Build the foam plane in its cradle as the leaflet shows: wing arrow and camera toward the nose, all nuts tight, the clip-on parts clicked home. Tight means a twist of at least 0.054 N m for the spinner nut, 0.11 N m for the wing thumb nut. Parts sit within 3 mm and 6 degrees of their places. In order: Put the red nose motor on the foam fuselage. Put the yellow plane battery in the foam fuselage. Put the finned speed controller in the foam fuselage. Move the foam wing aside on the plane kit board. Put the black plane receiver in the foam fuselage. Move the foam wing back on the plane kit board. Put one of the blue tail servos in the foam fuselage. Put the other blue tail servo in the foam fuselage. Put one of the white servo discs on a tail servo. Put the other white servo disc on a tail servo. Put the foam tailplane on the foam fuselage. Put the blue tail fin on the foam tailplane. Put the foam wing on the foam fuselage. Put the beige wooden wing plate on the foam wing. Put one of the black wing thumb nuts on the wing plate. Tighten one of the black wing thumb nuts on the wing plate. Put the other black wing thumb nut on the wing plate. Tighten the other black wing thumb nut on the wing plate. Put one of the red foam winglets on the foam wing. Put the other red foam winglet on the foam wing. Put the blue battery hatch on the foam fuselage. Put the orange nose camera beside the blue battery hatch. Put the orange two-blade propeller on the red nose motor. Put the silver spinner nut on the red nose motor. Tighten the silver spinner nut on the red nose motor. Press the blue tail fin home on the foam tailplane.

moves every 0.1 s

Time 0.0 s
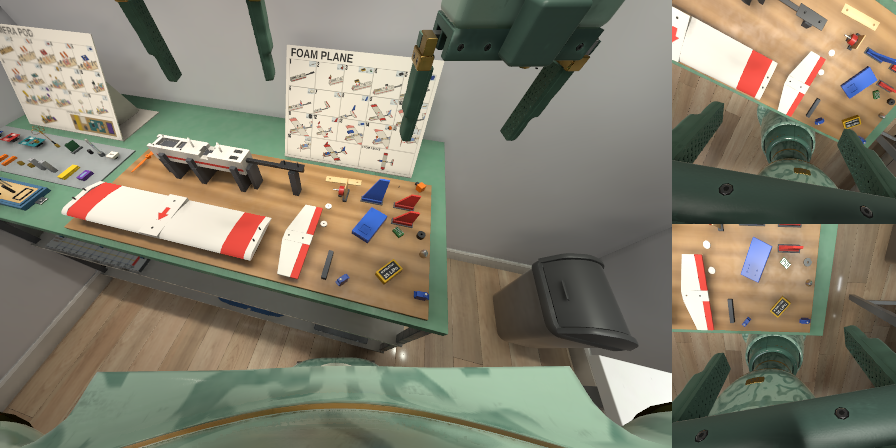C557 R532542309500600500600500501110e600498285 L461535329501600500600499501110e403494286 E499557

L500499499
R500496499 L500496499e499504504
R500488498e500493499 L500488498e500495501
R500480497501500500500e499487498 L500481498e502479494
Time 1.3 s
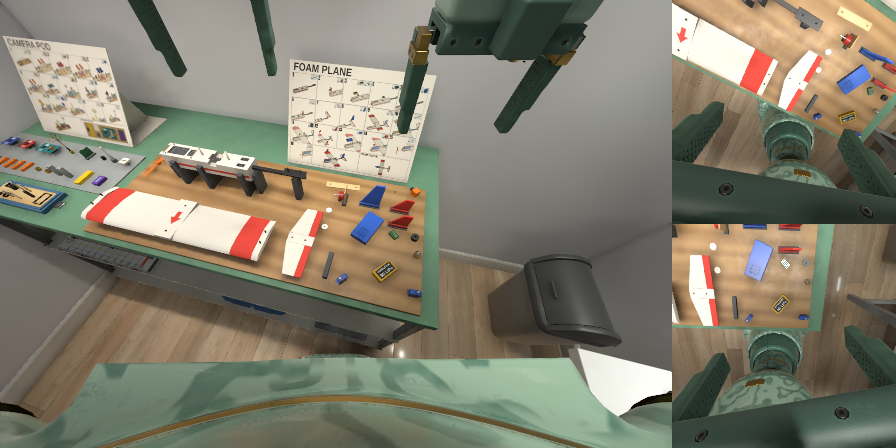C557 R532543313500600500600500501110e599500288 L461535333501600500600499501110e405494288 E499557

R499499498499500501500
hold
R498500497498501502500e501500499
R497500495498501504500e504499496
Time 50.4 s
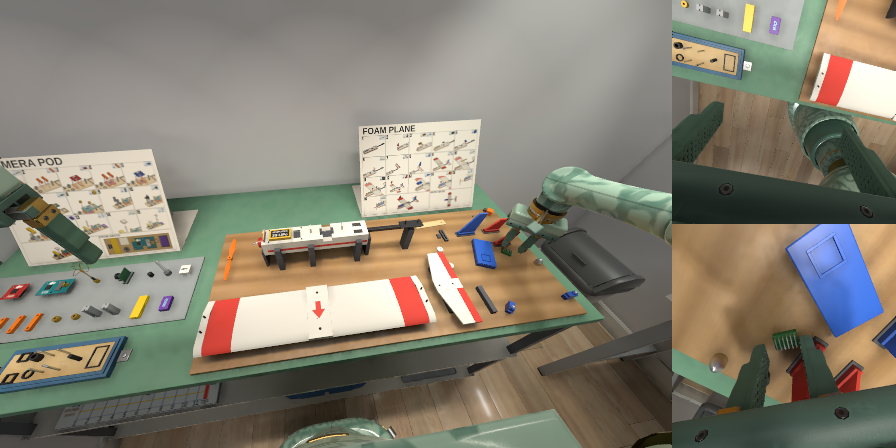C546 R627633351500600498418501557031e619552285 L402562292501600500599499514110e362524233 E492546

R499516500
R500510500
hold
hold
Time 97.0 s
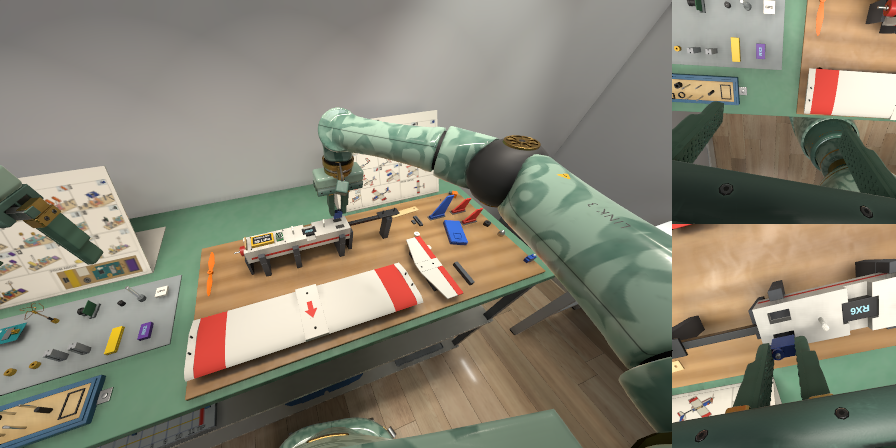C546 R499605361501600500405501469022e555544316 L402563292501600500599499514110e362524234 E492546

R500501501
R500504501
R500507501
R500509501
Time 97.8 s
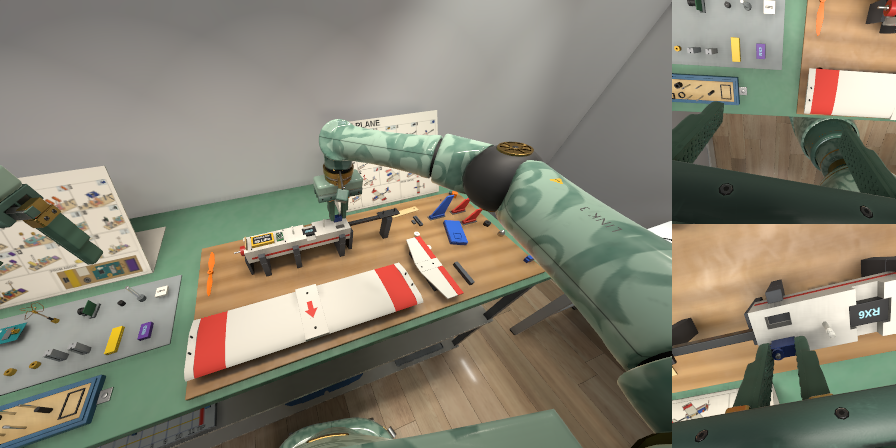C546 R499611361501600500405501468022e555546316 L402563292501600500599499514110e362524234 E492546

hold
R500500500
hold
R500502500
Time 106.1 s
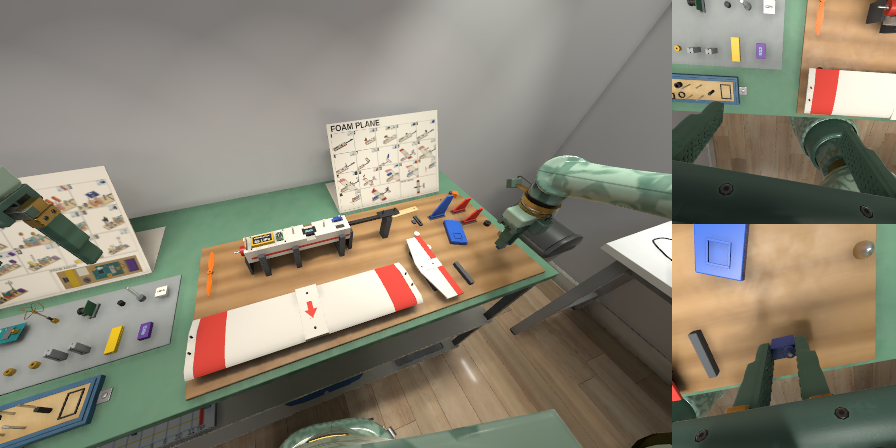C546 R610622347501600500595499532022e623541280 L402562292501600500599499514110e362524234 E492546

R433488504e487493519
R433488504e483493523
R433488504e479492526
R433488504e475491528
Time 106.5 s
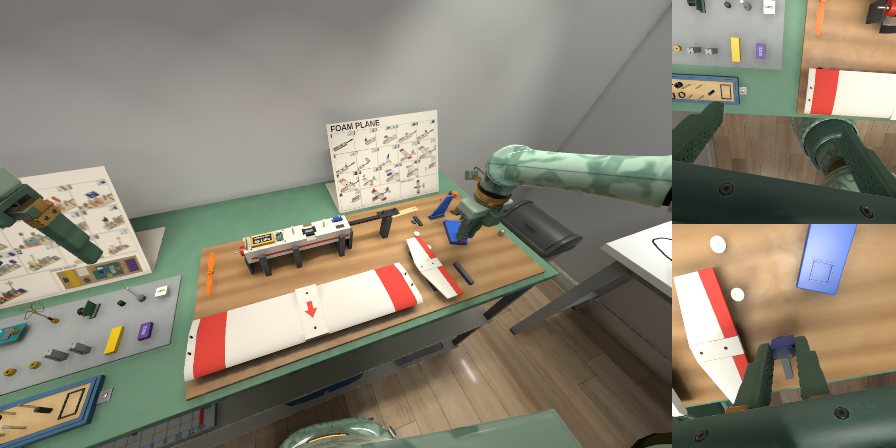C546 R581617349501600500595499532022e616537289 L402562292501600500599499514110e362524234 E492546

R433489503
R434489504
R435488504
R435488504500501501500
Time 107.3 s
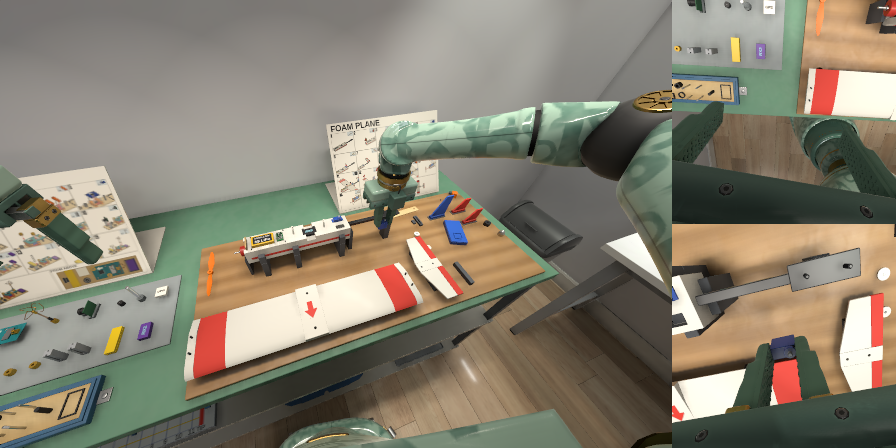C546 R525607353501600500595499531022e583530311 L402563292501600500599499514110e362524234 E492546

R437490504
R446493504
R456496503
R471499502
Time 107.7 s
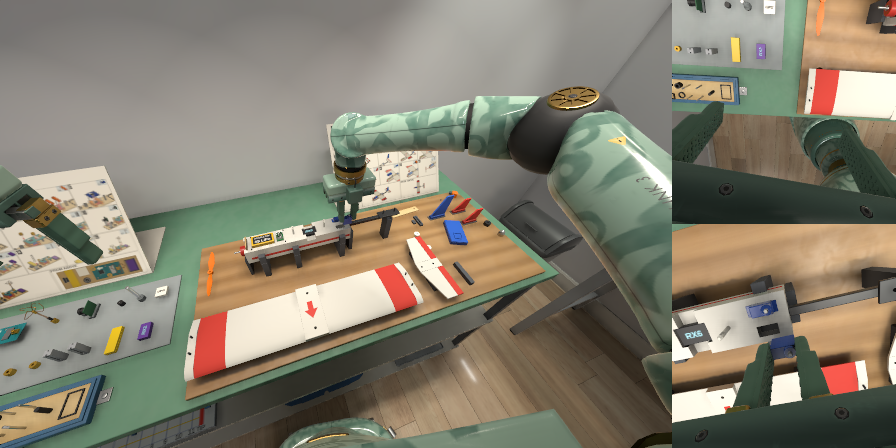C546 R505605355501600500595499531022e562530315 L402563292501600500599499514110e362524234 E492546

R484501501
R494501500
R498500500
hold
hold
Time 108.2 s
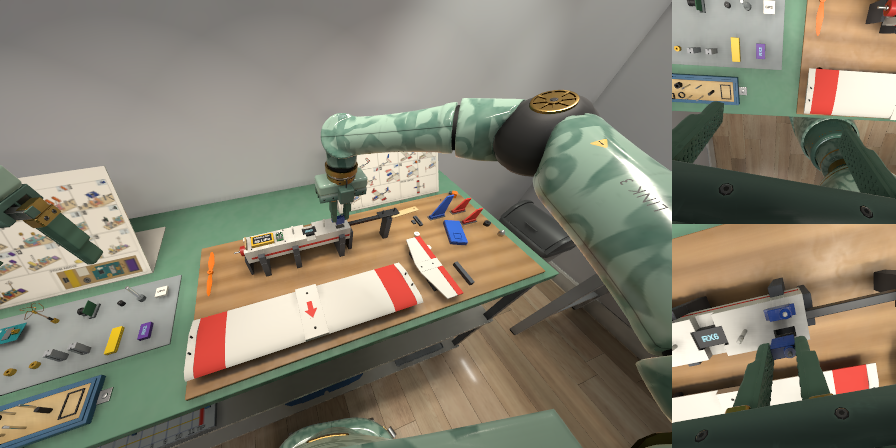C546 R501605355500600501595499532022e558531316 L402563292501600500599499514110e362524234 E492546

hold
hold
R501500500
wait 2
R501499500
hold
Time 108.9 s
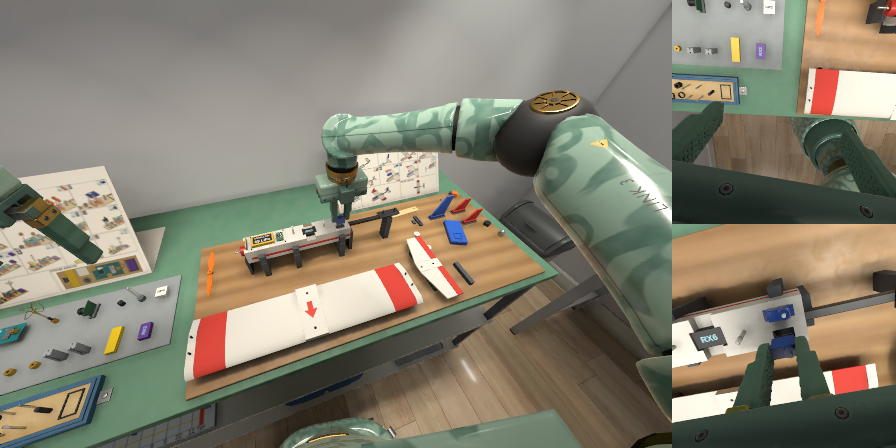C546 R501605356500600501595499532022e558531316 L402563292501600500599499514110e362524233 E492546

hold
R500502500
R500504500
R500507500499501499500
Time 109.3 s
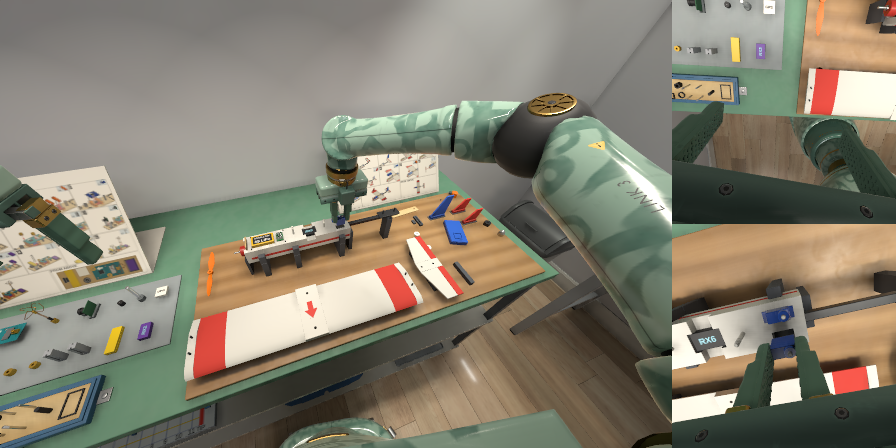C546 R501607356501600500595499531022e558532316 L402563292501600500599499514110e362524233 E492546

R501508500
R501509500500500500500
R500508500
hold
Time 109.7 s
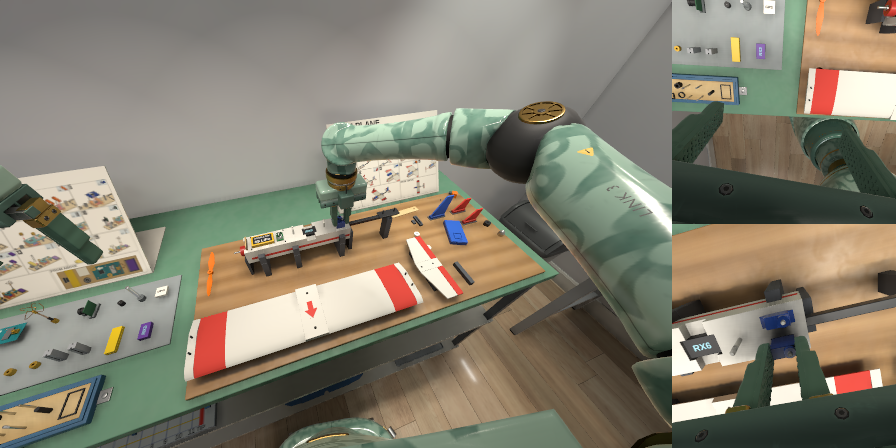C546 R501610356501600500595499531022e557534316 L402563292501600500599499514110e362524234 E492546

hold
R501500500
hold
hold
R501502500
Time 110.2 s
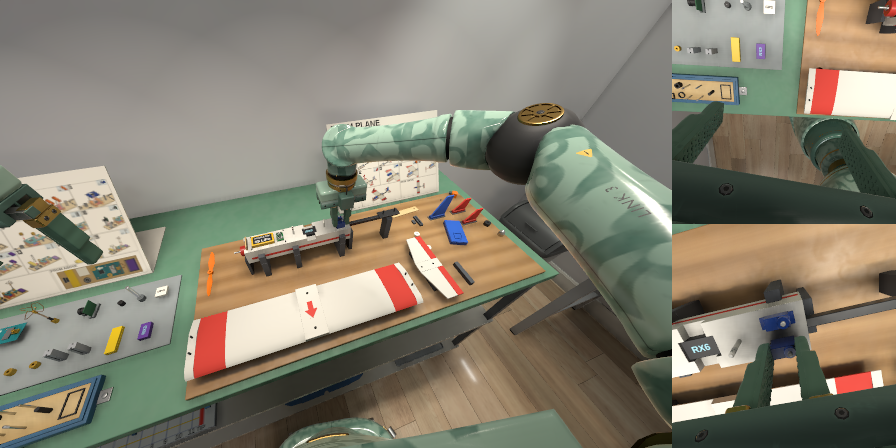C546 R501611356501600500595499531022e557535316 L402563292501600500599499514110e362524234 E492546

R500504500
R500506500
R501505500
R501503499
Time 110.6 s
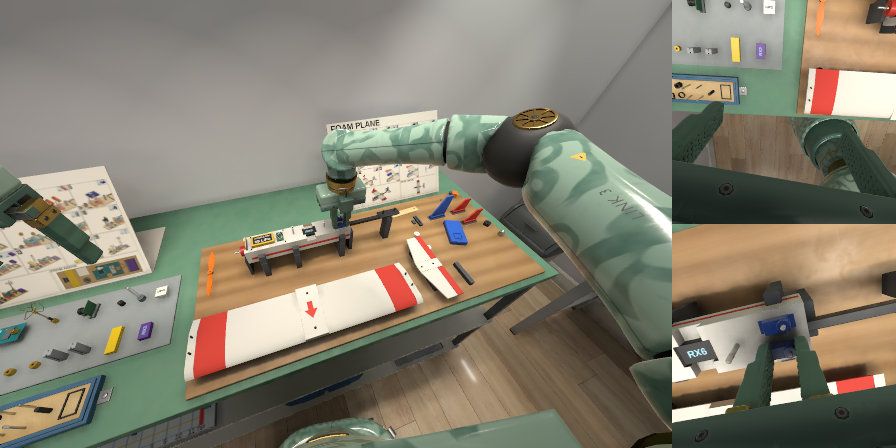C546 R501613356501600500595499531022e557536316 L402563292501600500599499514110e362524234 E492546

hold
hold
hold
R500500500500500500514
hold
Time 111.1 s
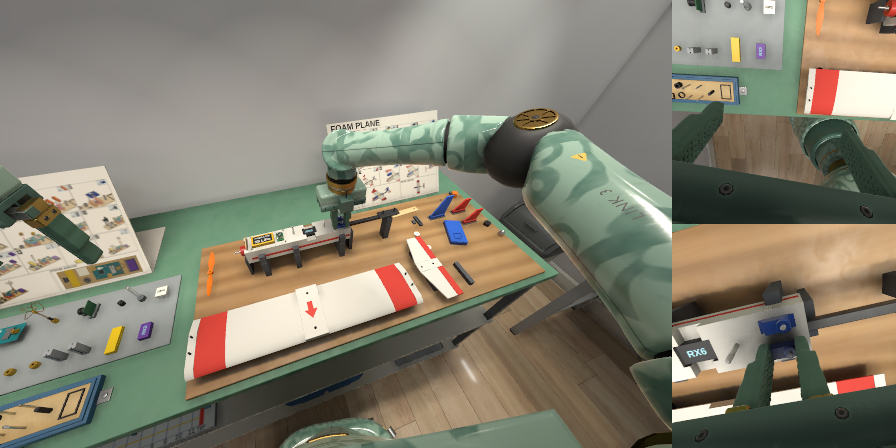C546 R501613356501600500595499531027e557536316 L402563292501600500599499514110e362524234 E492546

hold
hold
hold
R500497499
R501494499
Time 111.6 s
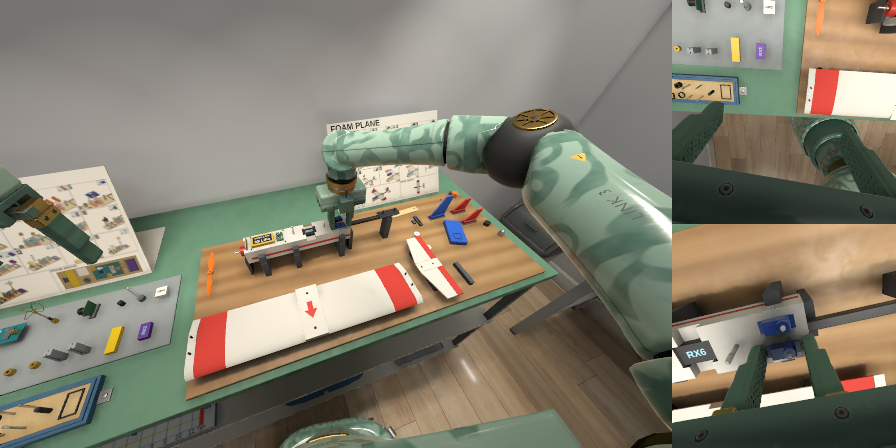C546 R501613356501600500595499531036e557536316 L402563292501600500599499514110e362524233 E492546

R502488500
R504483501500501500500
R512482503500503500500
R523485506500505500500e516486498
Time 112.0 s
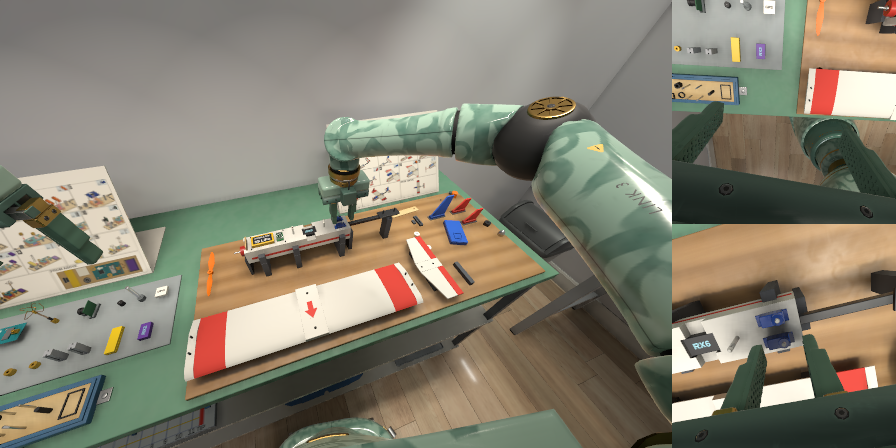C546 R503607357501600500596499529036e560532316 L402563292501600500599499514110e362524234 E492546

R537491511500509500500
R549496515500512500500
R558501517500513500500
R562504518500514500500
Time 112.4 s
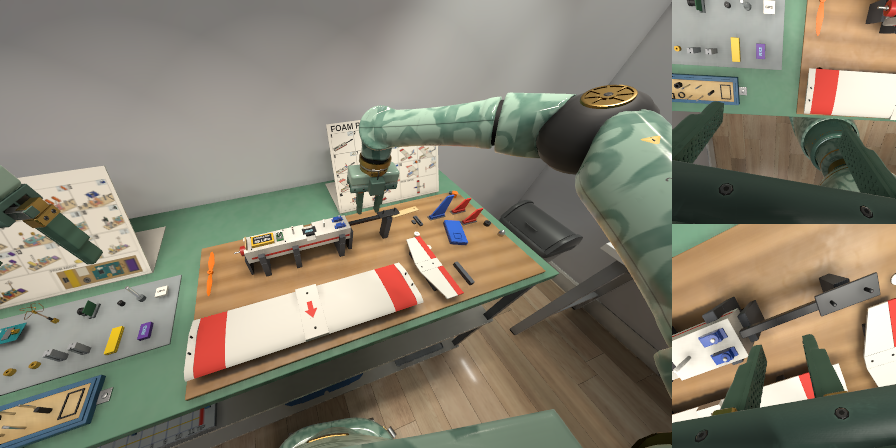C546 R523604362501600500599499514036e573530314 L402562292501600500599499514110e362524233 E492546

R562508518500515500500
R562510518500515499500
R557517517500514499500
R552526515500512500500
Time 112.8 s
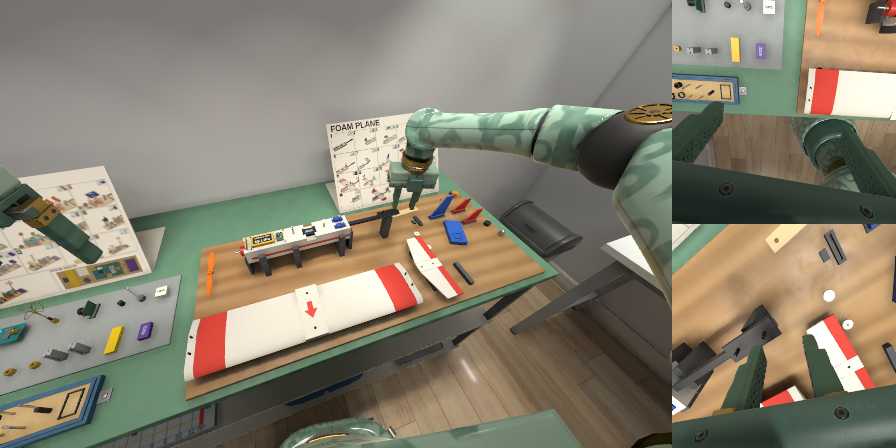C546 R548609370501600500600499493036e585534311 L402562292501600500599499514110e362524233 E492546

R543533513500510500500e507519498
R533535510501508500500
R521530507501505499500
R513522504500503499500
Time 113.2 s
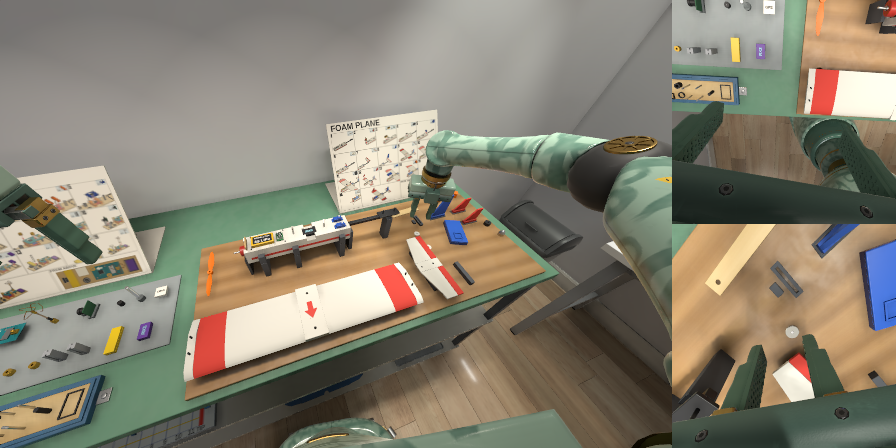C546 R563623374501600500598499481036e586543310 L402562292501600500599499514110e362524233 E492546

R506512502
R502504500501501500500
R500500500
hold
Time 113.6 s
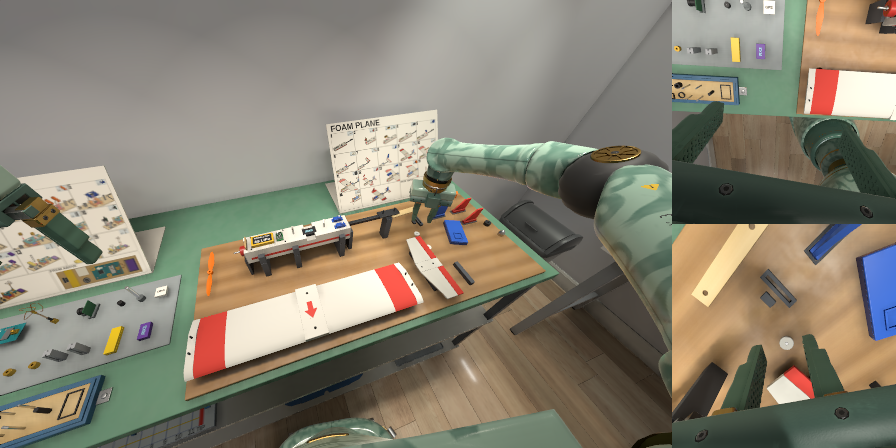C546 R565626374501600500598499479036e586545311 L402562292501600500599499514110e362524233 E492546

R499500500500500500494
R499500499
R499500497
R499502494
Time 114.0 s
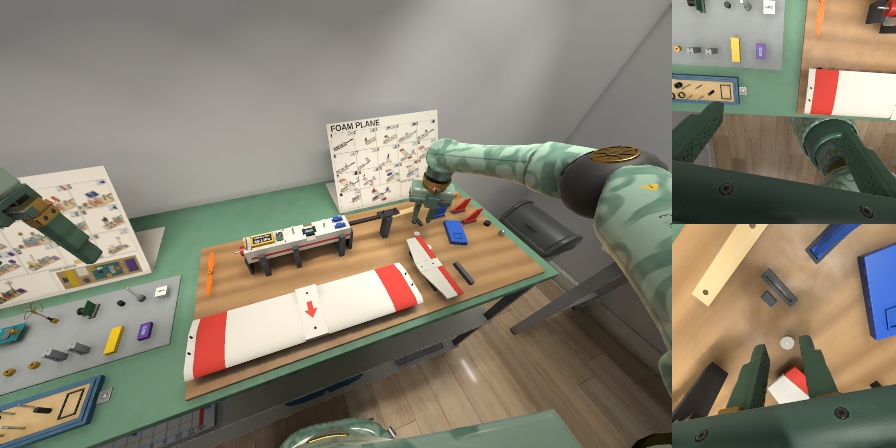C546 R565627374501600500598499479030e586545310 L402562292501600500599499514110e362524233 E492546

R499504491
R499506490499499500500
R499507492
R499510495
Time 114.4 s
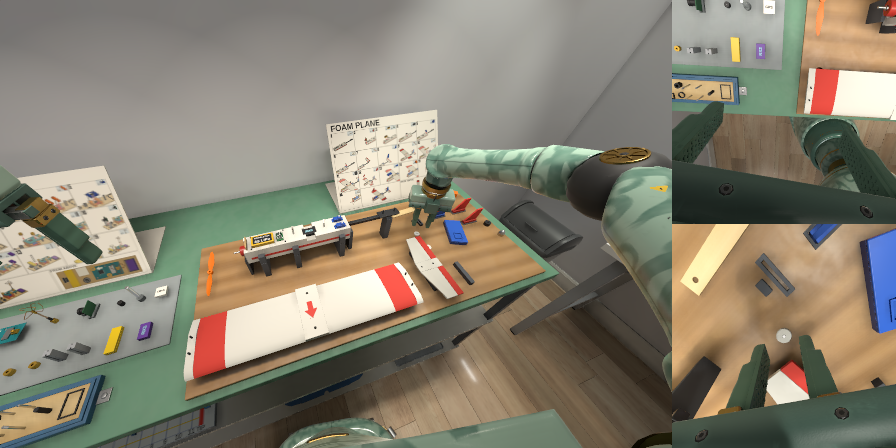C546 R564629371501600499598499480030e588545310 L402562292501600500599499514110e362524233 E492546

R499512497
R499514499
R500515500
R500515500
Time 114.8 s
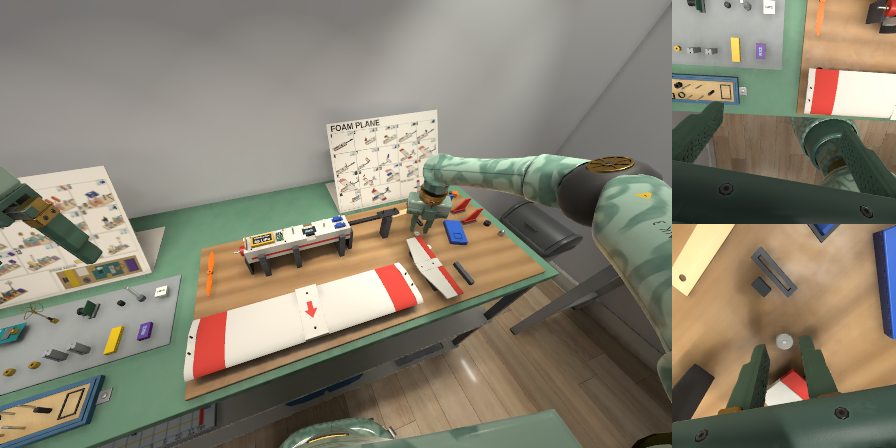C546 R564635370501600499598499480030e587549310 L402562292501600500599499514110e362524233 E492546

R500516499
R500511500
hold
hold
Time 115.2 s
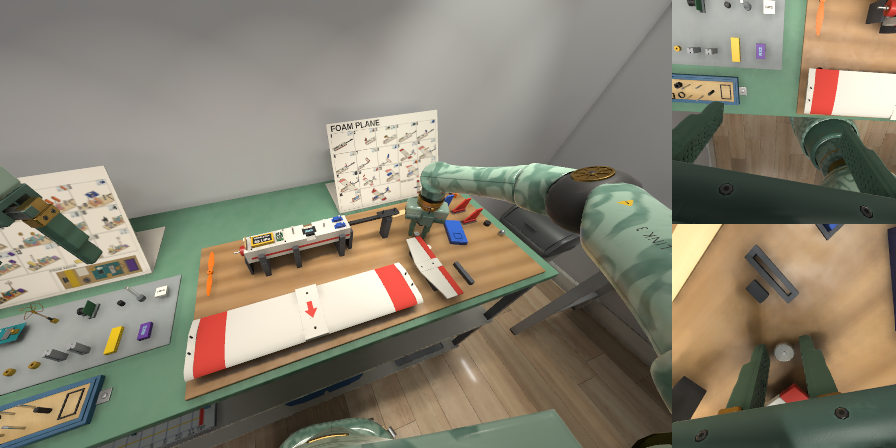C546 R564640370501600499598499480030e585552310 L402562292501600500599499514110e362524233 E492546

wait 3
R500500499
hold
hold
R500500499500500500470
hold
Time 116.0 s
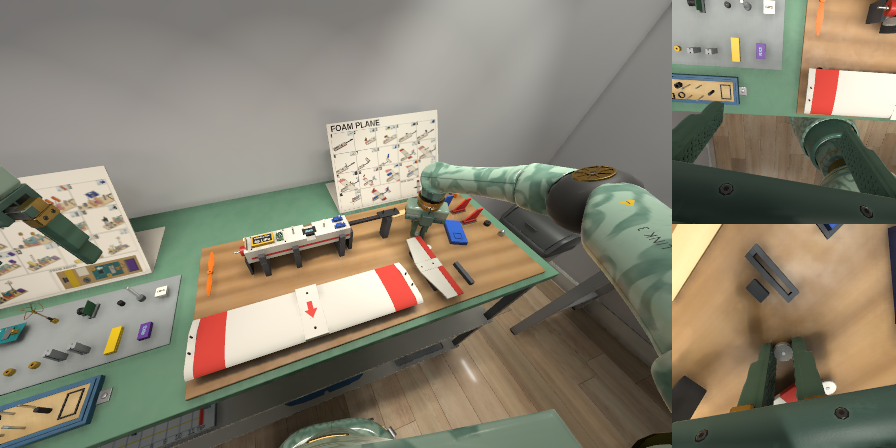C546 R564640370501600499598499480017e586552310 L402562292501600500599499514110e362524234 E492546

hold
R500500500
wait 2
R500496500
R500492500
R499485499
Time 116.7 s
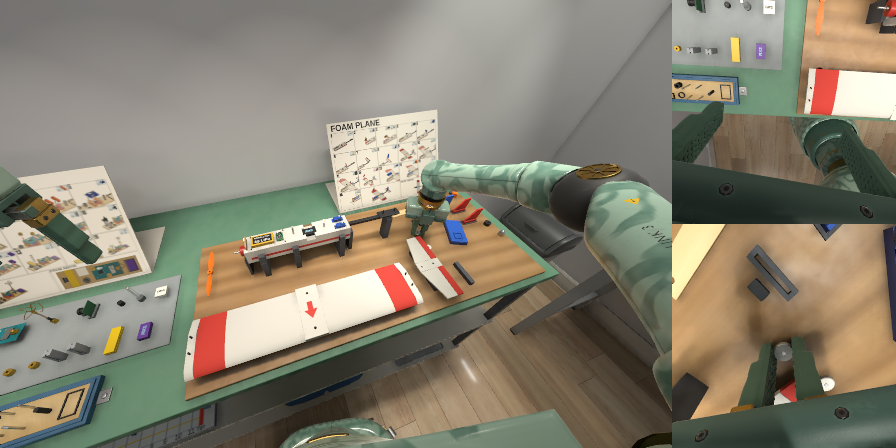C546 R564638370501600499598499480016e586551310 L402562292501600500599499514110e362524233 E492546

R497478499e504483500
R492468498500498500500
R486459497500496500500
R477453496499495499500
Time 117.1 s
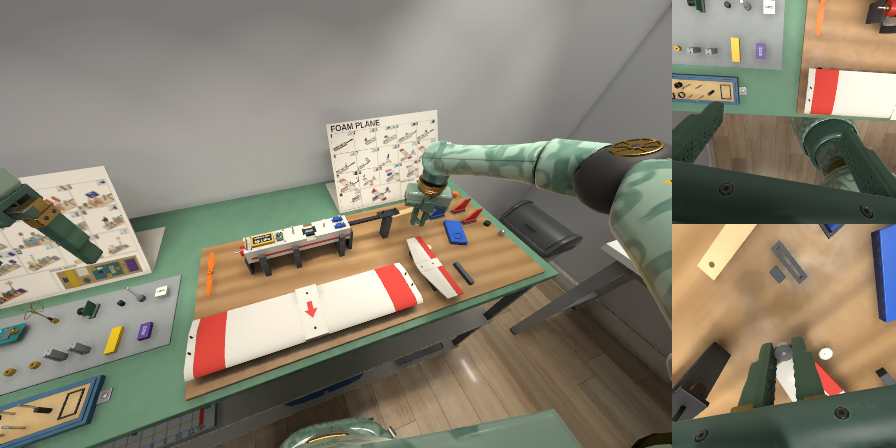C546 R560626370501600500598499483016e589542310 L402562292501600500599499514110e362524233 E492546

R469451495499493500500
R460456494499490500500
R452465492499488500500
R444478491499487500500e469485509
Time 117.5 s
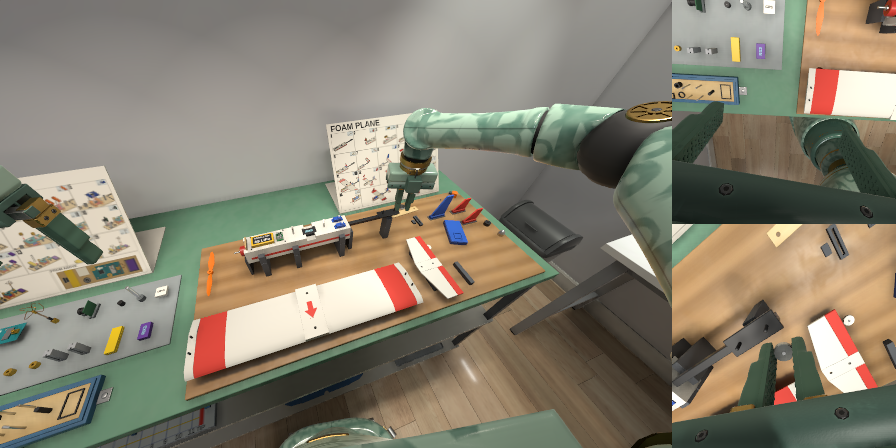C546 R541607367501600499600499498016e584533311 L402562292501600500599499514110e362524234 E492546

R438487490500486500500
R435494490500485500500
R435498490500484500500
R442500491500486501500
